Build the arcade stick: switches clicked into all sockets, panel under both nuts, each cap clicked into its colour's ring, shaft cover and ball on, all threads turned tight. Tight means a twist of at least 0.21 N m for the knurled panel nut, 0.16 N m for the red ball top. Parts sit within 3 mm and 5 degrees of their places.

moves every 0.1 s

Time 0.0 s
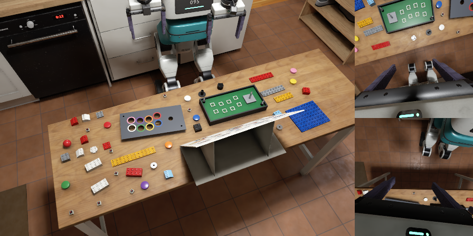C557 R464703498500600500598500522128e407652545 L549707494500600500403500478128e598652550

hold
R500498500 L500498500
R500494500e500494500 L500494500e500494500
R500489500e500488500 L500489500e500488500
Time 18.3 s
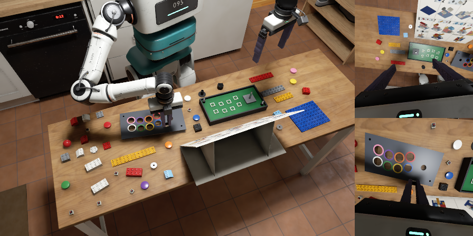C557 R488747405499600500596501527013e412694405 L586685447500600500418500443128e596619521

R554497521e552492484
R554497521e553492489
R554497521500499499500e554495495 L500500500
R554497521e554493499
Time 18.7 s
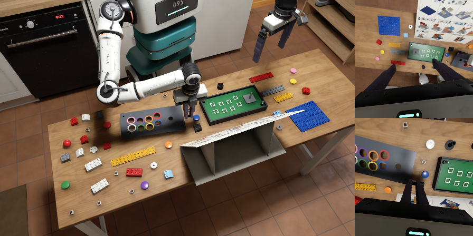C557 R512745414499600500596501529013e437691400 L586686447500600500418500443128e596619521

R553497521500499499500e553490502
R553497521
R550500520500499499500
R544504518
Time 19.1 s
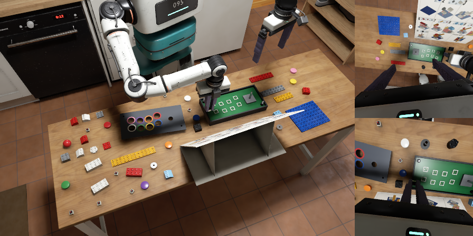C557 R534745423499600500596501530013e461687404 L586686447500600500418500443128e596619521

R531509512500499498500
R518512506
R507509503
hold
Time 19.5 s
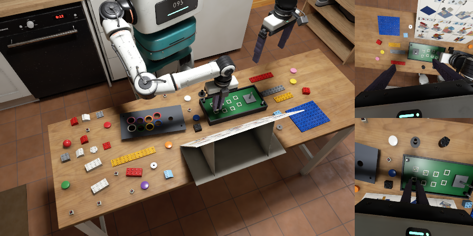C557 R542749426500600500595500530013e469688408 L586686447500600500418500443128e596619521

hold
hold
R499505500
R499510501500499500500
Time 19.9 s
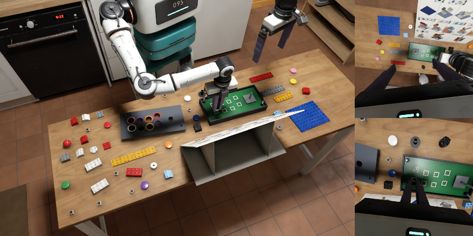C557 R541750426500600500595500530013e469689408 L586686447500600500418500443128e596619521

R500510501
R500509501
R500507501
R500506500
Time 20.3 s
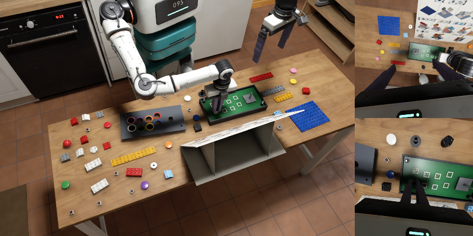C557 R541754427500600500595500531013e468690409 L586686447500600500418500443128e596619521

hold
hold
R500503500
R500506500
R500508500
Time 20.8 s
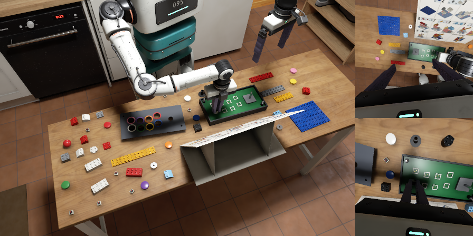C557 R541754427501600500595500531013e468691409 L586685447500600500418500443128e596619521

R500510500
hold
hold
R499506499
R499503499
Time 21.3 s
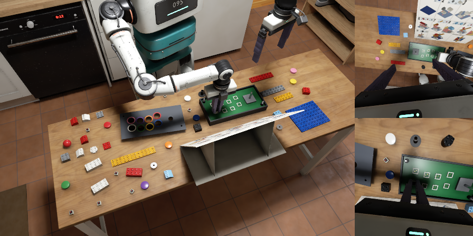C557 R541755427501600500595499531013e468691409 L586686447500600500418500443128e596619521

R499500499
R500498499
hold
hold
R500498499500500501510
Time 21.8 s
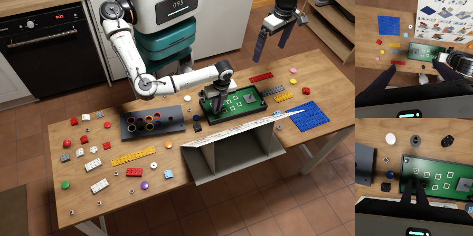C557 R541754427500600500595499531013e468691409 L586686447500600500418500443128e596619521

R500498499500500501507
hold
hold
hold
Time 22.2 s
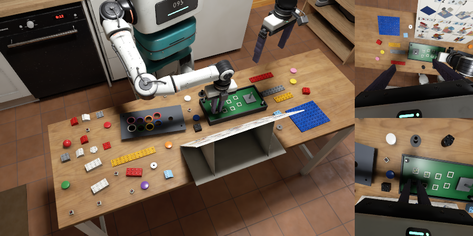C557 R541754426500600500595500531020e469690409 L586685447500600500418500443128e596619521

hold
R499494501500501500500
R498483501500502500500
R490480502500507500503
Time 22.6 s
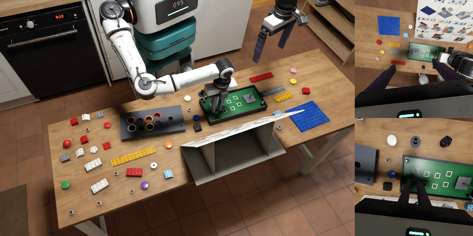C557 R541750427500600500596500529020e469689408 L586686447500600500418500443128e596619521

R477486505500516500500e483505494
R465494507500524500500e472505490
R454501509500527500500e463502487
R451506510500527501500e460506490
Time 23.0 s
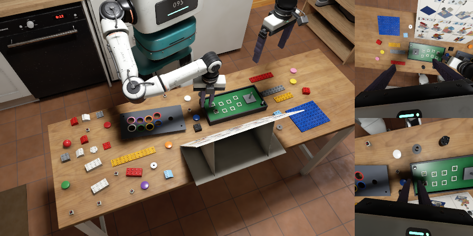C557 R526747429501600500600499498023e456690403 L586686447500600500418500443128e596619521

R455509510500528501500
R467512508501525501500
R480515505501520501500
R491513502500513501500
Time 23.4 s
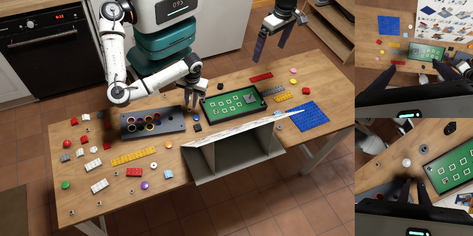C557 R512752433500600500592500461023e443695403 L586686447500600500418500443128e596619521

R497507501
hold
hold
hold
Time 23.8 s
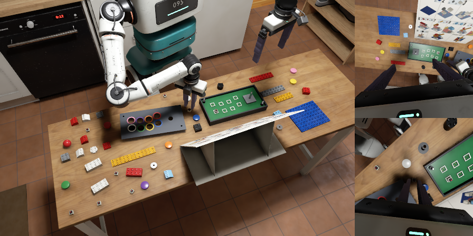C557 R511754433500600500590500457023e443696403 L586686447500600500418500443128e596619521

R501506500
R501513500
R501516501
R500515501
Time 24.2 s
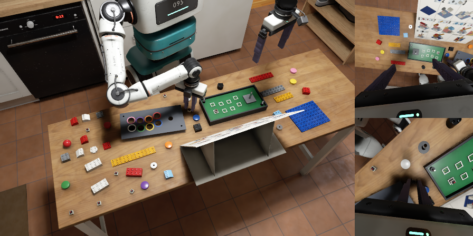C557 R511759433499600500590500457023e443698404 L586686447500600500418500443128e596619521

R500510500
R500506499
hold
R500501500
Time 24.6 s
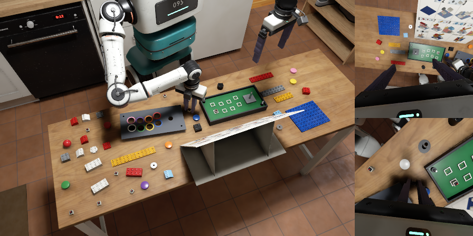C557 R511761433500600500590500457023e442699405 L586686447500600500418500443128e596619521

R500500500500500500477
hold
hold
hold
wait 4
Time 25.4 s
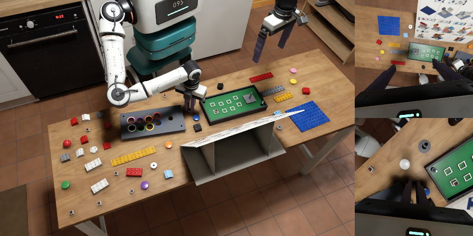C557 R511761433500600500590500457013e442699405 L586686447500600500418500443128e596619521

R500487500
R501474500500499500500
R507467501500495500500
R515465503501490500500e521479493
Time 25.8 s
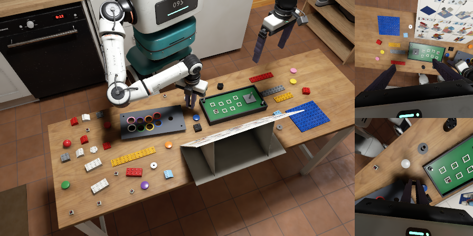C557 R512752433500600500592500460013e445695403 L586685447500600500418500443128e596619521

R528466504501484500500e533471494
R538471504500478500500e542468498
R543481505500476500500e543470503
R542493505500476500500e538480508
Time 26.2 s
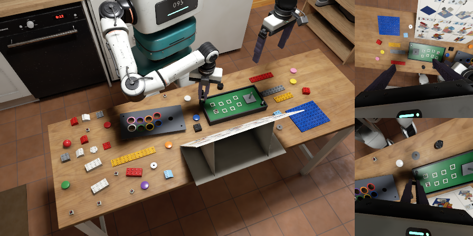C557 R528740435499600500599501490013e461682402 L586686447500600500418500443128e596619521

R532507504500475499500
R521519502500476499500
R511522501500481499500
R504519501500486499500
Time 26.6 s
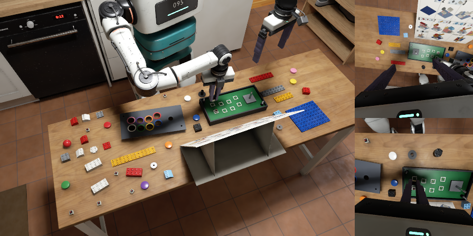C557 R538746436499600500597501524013e470681406 L586686447500600500418500443128e596619521

R501511500500493499500
hold
hold
R500500500500500500500
R500501500
